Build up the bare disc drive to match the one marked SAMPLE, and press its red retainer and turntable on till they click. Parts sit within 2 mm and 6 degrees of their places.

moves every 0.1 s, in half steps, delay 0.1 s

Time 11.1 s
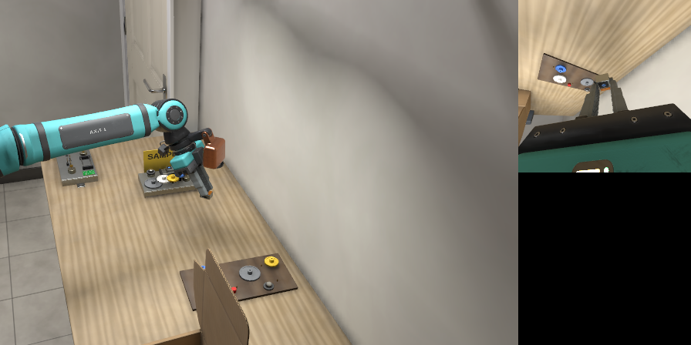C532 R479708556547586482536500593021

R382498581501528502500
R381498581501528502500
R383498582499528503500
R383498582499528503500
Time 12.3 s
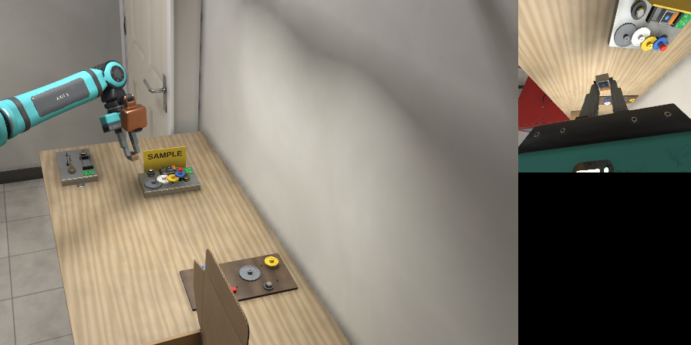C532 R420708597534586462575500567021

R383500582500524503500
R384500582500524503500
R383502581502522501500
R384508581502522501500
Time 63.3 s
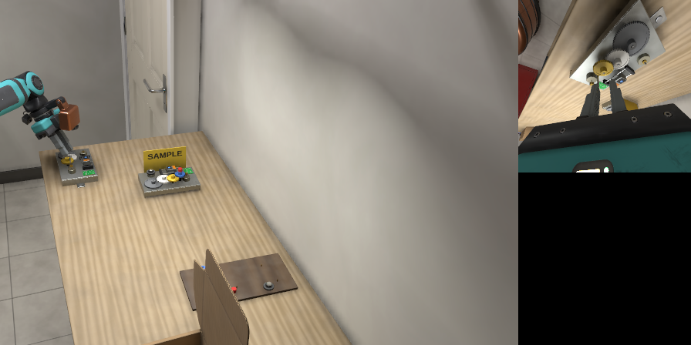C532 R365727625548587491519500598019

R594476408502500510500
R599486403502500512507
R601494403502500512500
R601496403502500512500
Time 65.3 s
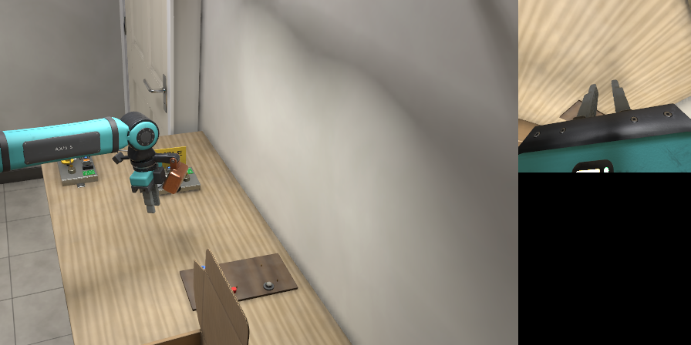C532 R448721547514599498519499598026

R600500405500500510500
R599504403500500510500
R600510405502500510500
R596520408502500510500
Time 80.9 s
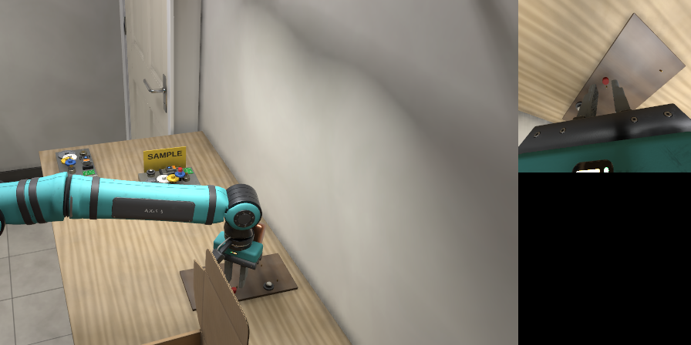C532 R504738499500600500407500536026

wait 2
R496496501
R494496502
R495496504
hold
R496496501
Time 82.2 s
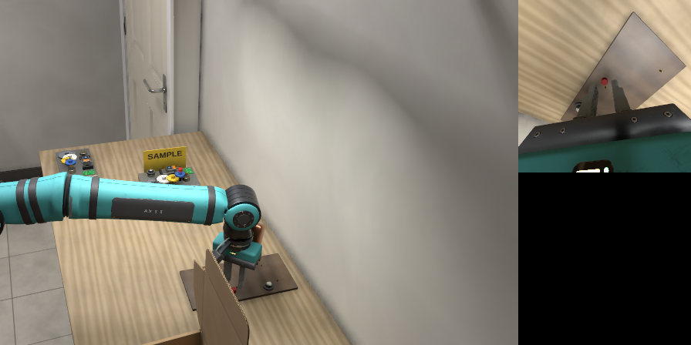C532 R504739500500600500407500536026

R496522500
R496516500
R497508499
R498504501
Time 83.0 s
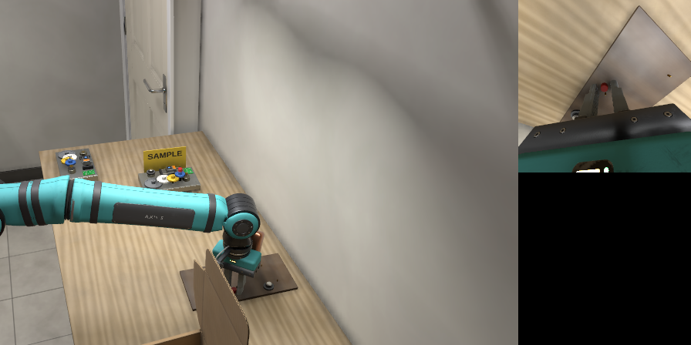C532 R504745500500600500407500536012

hold
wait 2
R496480500
R496458501
R488424509
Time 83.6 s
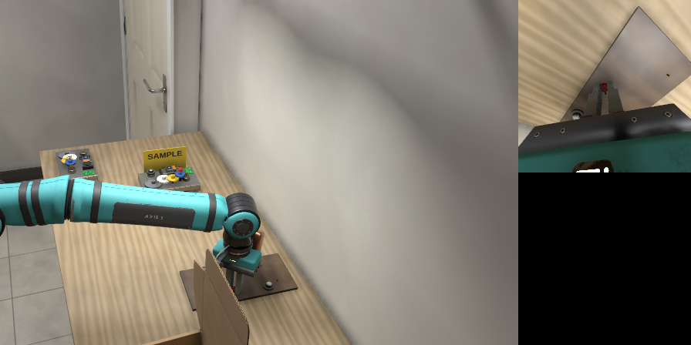C532 R504743500500600500407500536012

R479402517
R458394535
R436402552
R418422570
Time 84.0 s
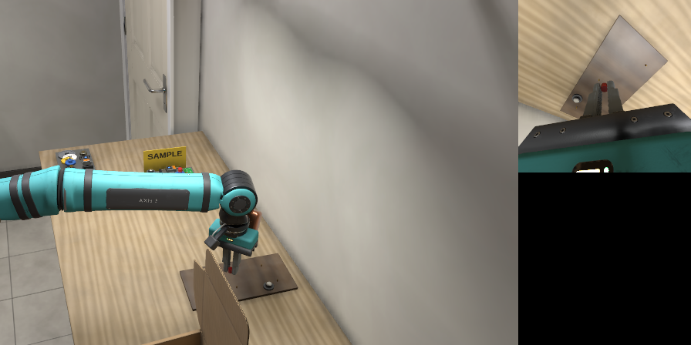C532 R500728503500600500407500536012

R405446581
R399468588
R396482591
R396492591
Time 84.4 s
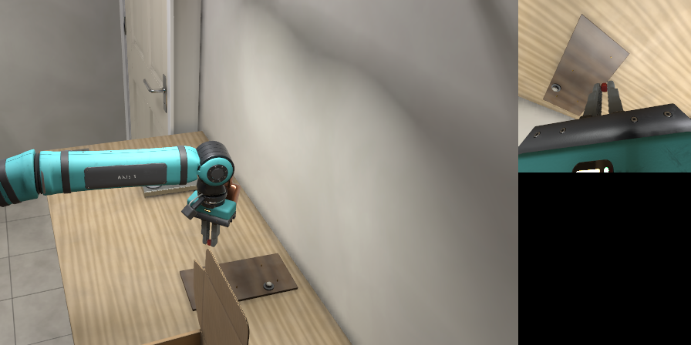C532 R485720517500600500407500536012

R394494592
R394496592
R394496592
R394498592
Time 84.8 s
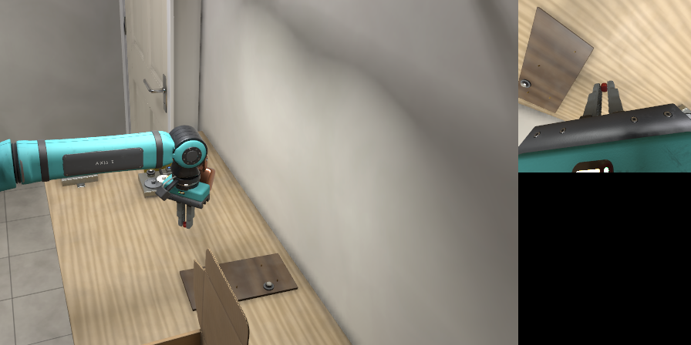C532 R467719532500600500407500536012

R394498592
R394498592
R394496592
R394498592
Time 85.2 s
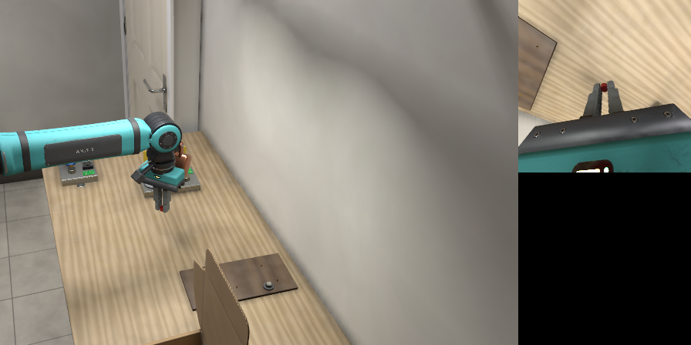C532 R450719548500600500407500536012

R394496592
R394498592
R394498592
R396498591
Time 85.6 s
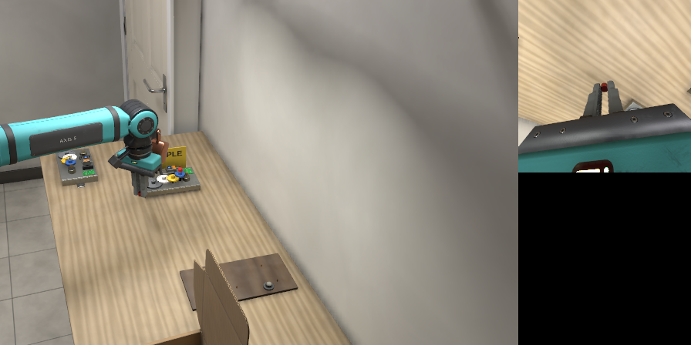C532 R432719563500600500407500536012

R396498591
R396498591
R394498592
R396498591
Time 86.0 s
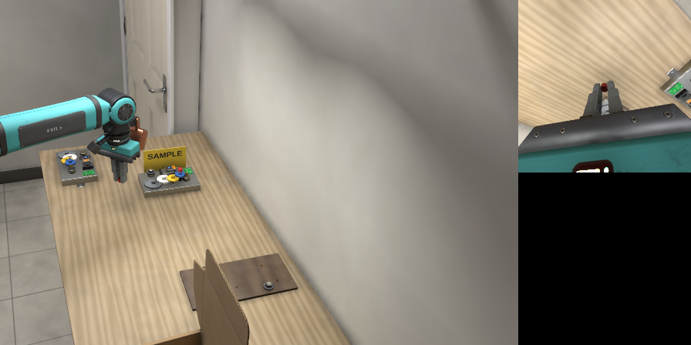C532 R415719579500600500407500536012

R396498591
R396498591
R396498591
R396498591
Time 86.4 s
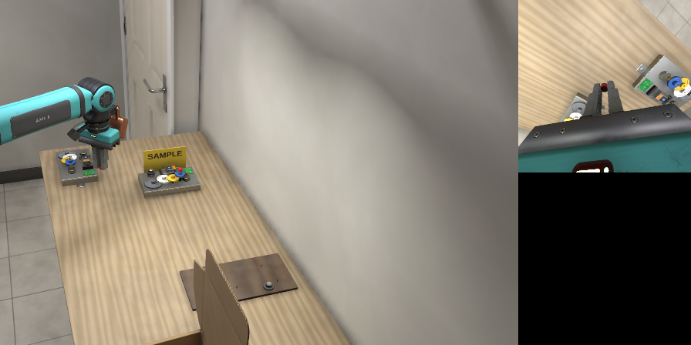C532 R398719594500600500407501536012

R396500591
R396504591
R398508591
R404516586
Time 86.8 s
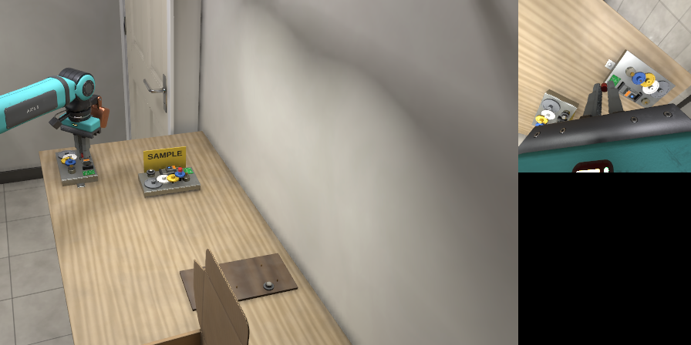C532 R380720610500600500407501536012

R416526573
R442534550
R468534527
R488528509
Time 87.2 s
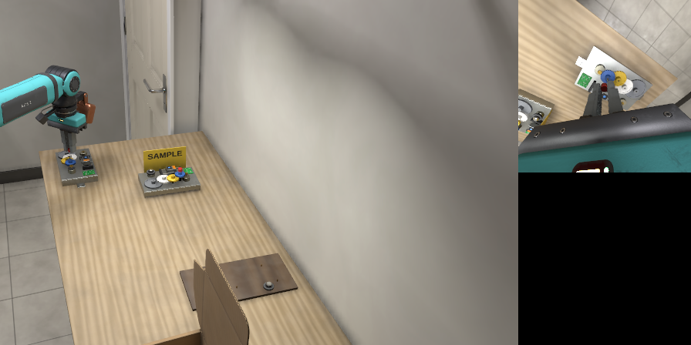C532 R367724621500600500407500536012

R496520501
hold
hold
hold
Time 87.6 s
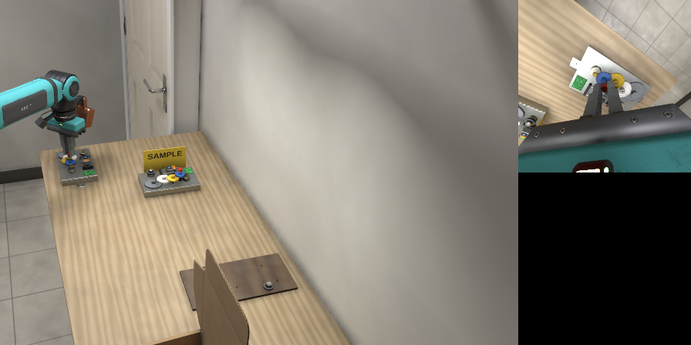C532 R366728622500600500407500536012

hold
hold
hold
R502498495
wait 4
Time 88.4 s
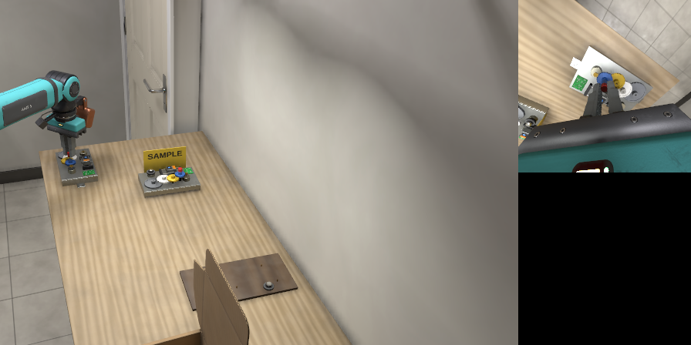C532 R367728622500600500407500536012

R501498497
R501502497
R501504497
R499506498
R499508498
R499508496
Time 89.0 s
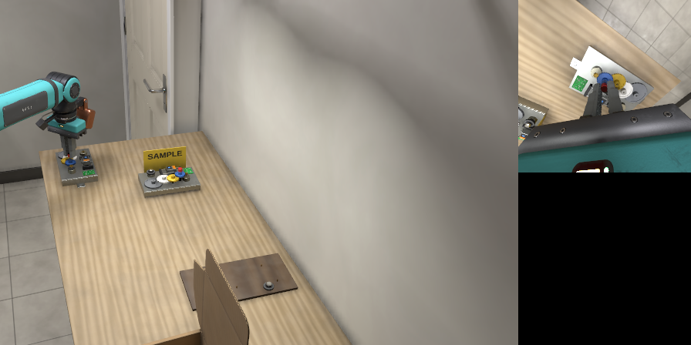C532 R367729622500600500407500536012

R499508496
R499508496
R499506498
hold
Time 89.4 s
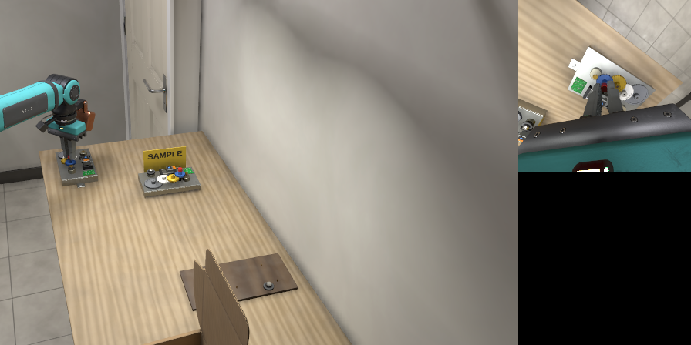C532 R367731622500600500407500536012

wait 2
R501502497
R501506497
R501510497
R501512497
R501512497
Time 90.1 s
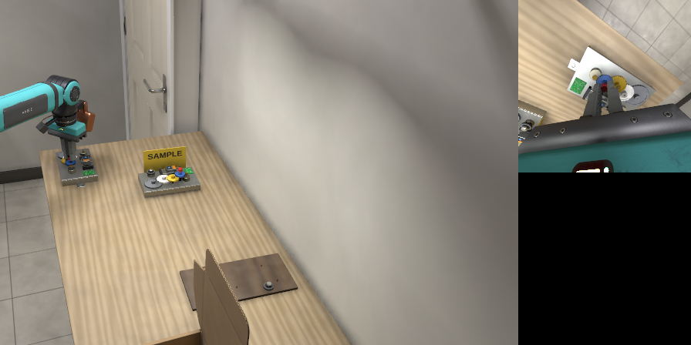C532 R367732622500600500407500536012

hold
R501508497
R499504498
R499498498
R501494497
hold
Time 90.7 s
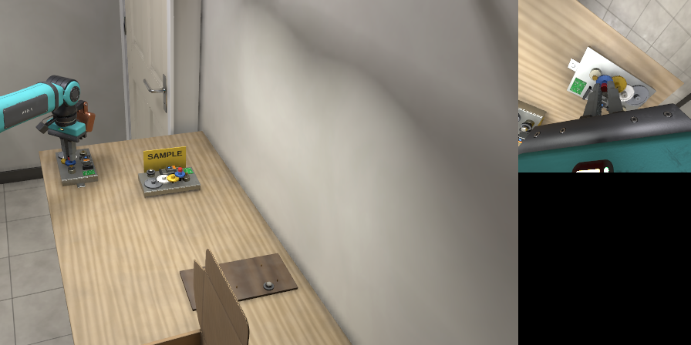C532 R367732622500600500407500536012

R501492497
hold
hold
R501494497500500500510
R501496497500500500507
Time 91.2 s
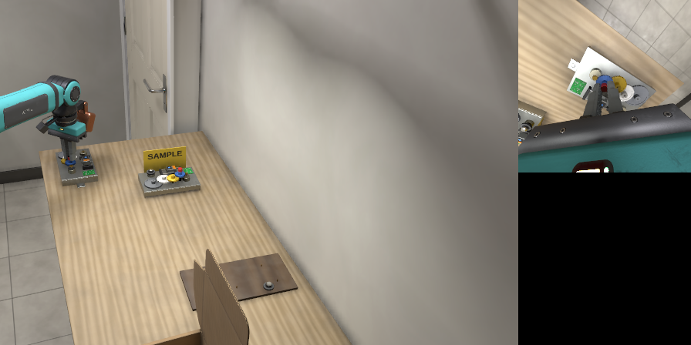C532 R367732622500600500407500536012

hold
hold
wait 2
R499478496
R506460493
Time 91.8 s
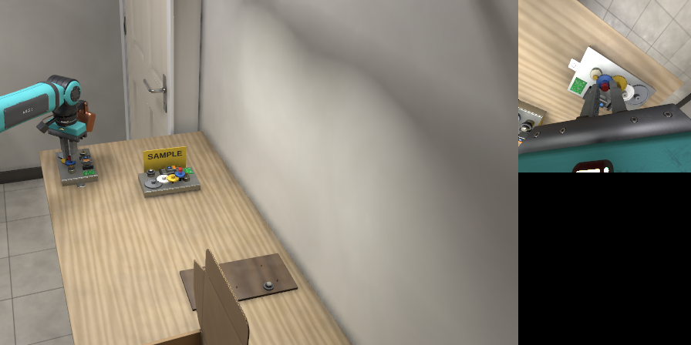C532 R367732622500600500407500536019

R531446475502498499500
R563448452
R590458432500496500500
R607472420500494500509
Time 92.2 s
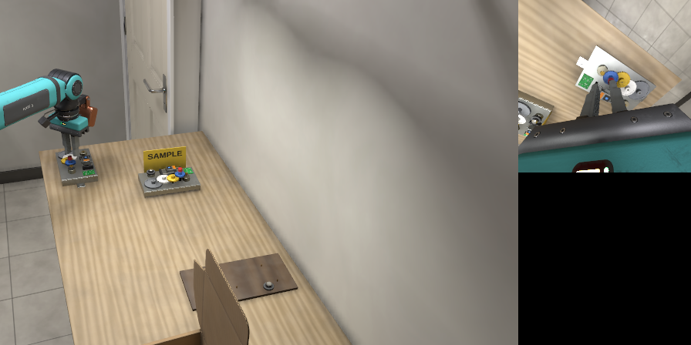C532 R371725619500600500406500535019

R611484414
R615492412499494498500
R616496413499494498500
R616496412499492498500
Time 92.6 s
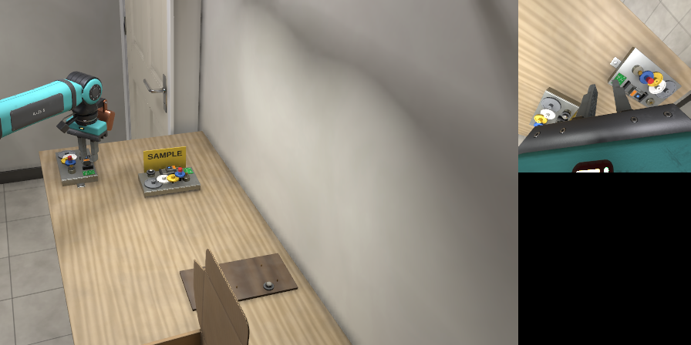C532 R389721606499600500405499532028

R616498411499492498500
R616498411499492498500
R616498413499492498500
R617498414498492499500
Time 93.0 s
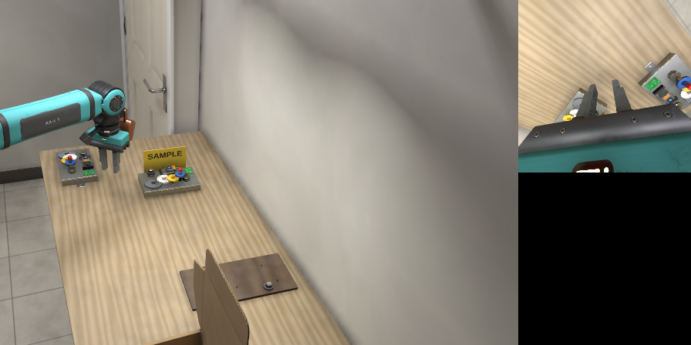C532 R409721591500600500404500528028

R615498414498492499500
R616498413500492500500
R616498413500492500500
R617498412500492498500
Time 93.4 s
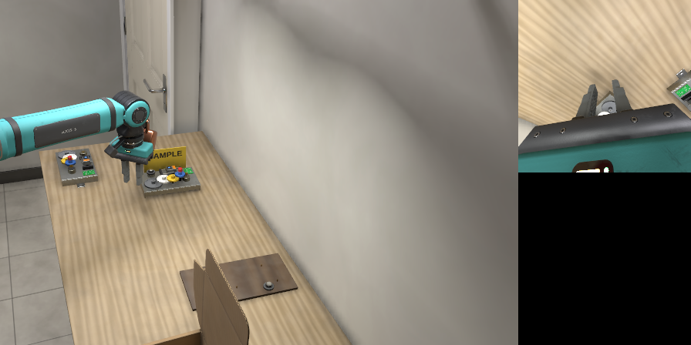C532 R428721577499600500403499523028

R616500414498492498500
R614500414498492498500
R615498415500492498500
R616498414500492498500
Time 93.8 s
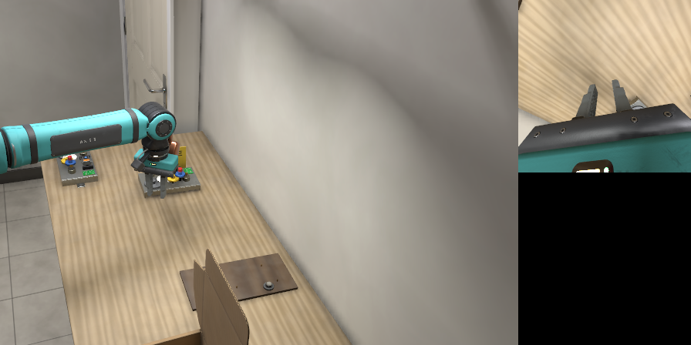C532 R448721563499600500402499519028

R616498414500492498500
R615498414500492498500
R616498415
R615498415498494498500
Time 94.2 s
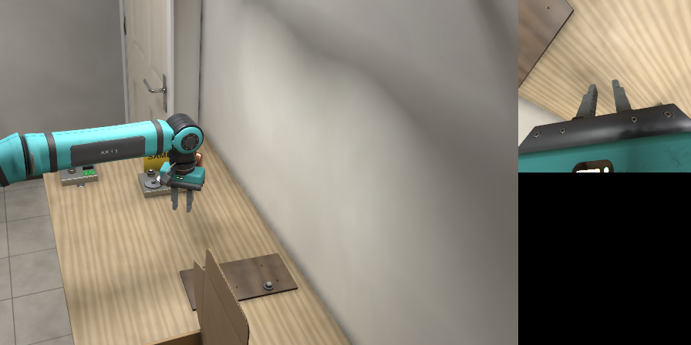C532 R467721549500600501401500514028

R613498414498492500500
R614498415498492500500
R613498414500492498500
R614500416500494498500
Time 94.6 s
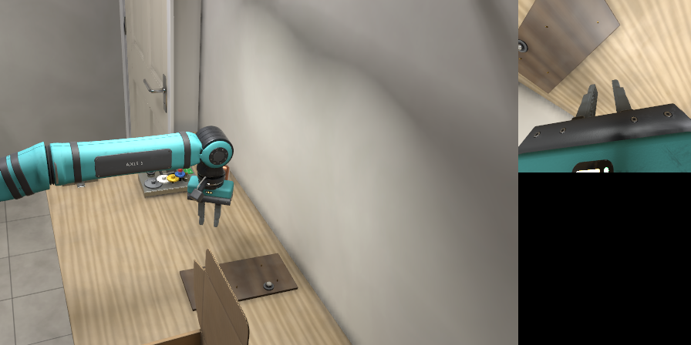C532 R487721534499600500401499510028

R613500415500494498500
R613504416498494498500
R612514417498494498500
R607526419498494500500
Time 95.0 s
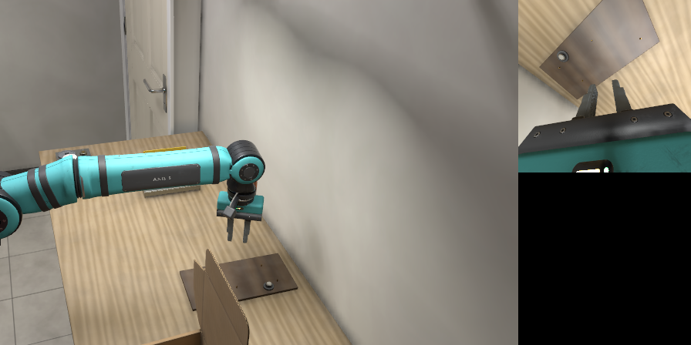C532 R506722520500600501400500507028

R594546431500494500500
R575562444500494500500
R547562464
R521550481
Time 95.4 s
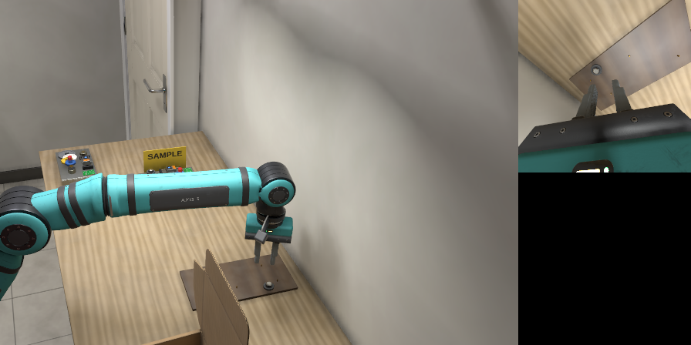C532 R523729508499600501400499503028

R506534492498498498500
R498522498
hold
hold
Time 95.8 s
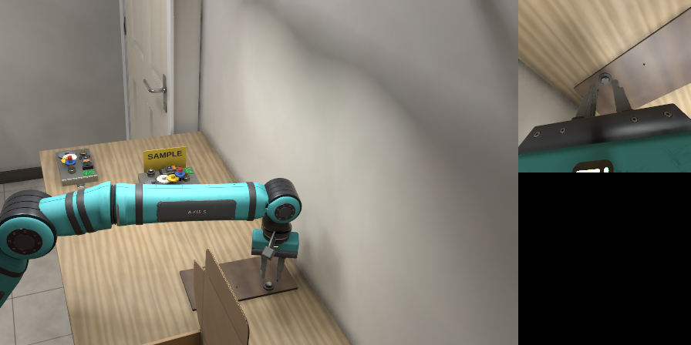C532 R526736506499600500400499502028

R498498500
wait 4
R494496502
hold
hold
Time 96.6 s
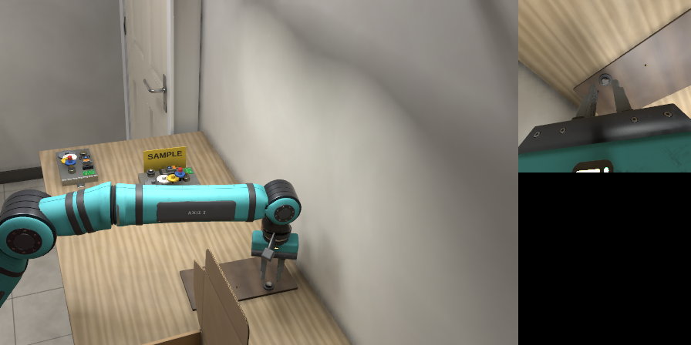C532 R526737506500600500400500502028

hold
hold
R496508500
R496518500
R496528500
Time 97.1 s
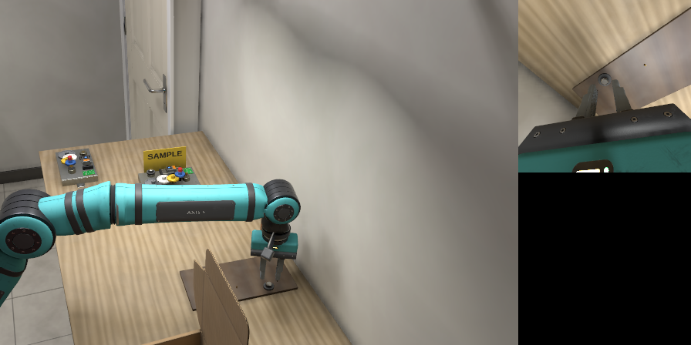C532 R526737506500600500400500502028

R498528500
R498522500
R498516500
R496508500
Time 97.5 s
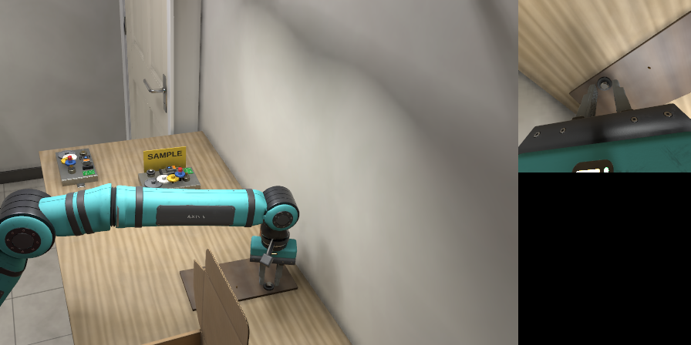C532 R526742506500600500400500502028

hold
R498500500
hold
R498498500500500500472
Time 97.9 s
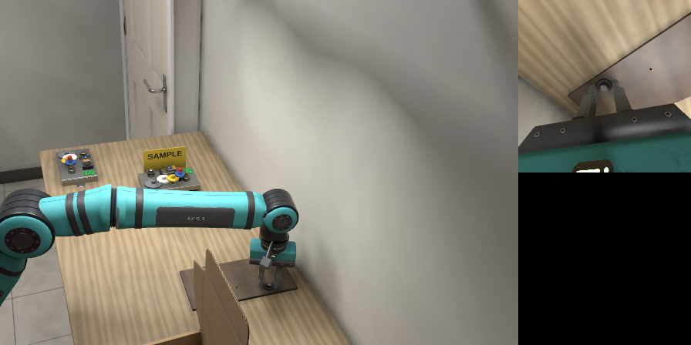C532 R526744506500600500400500502028

hold
hold
hold
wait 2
R498478502
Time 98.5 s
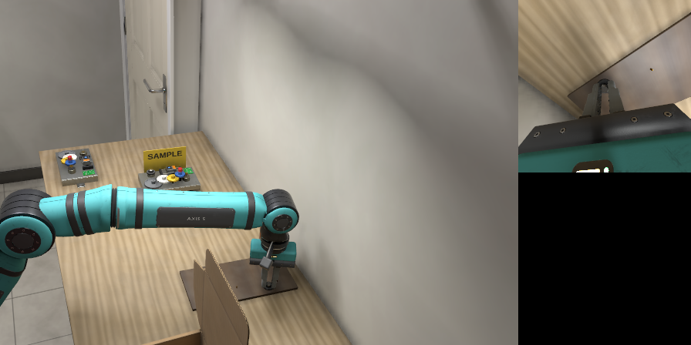C532 R526744506500600500400500502014

R494454504
R480426516
R460408531
R437412553
